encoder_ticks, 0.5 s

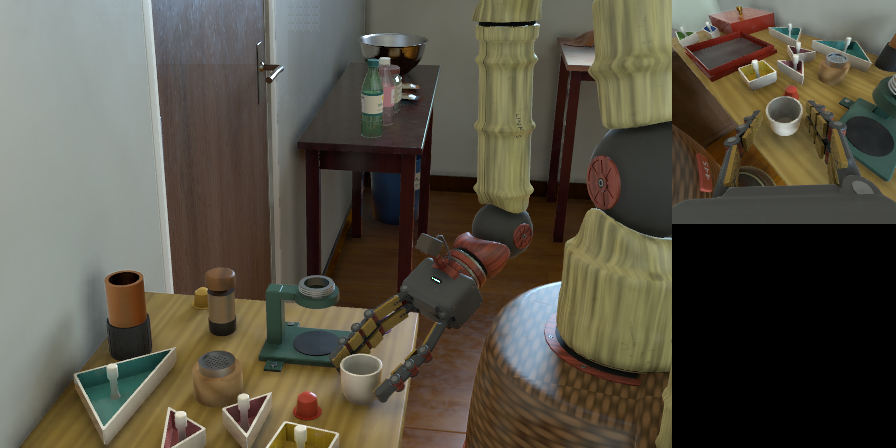R joints 50 18 55 113 74 58 -8, 343 -19 34, 44 75 -50, 86 -50 1, 71. Torso joints 268. Camera 24 895 646, 34 -86 -39, -93 -37 0
2619,2253,2673,3335,2890,2713,1962,71,268

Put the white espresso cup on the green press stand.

2621,2255,2673,3334,2888,2712,1962,47,268
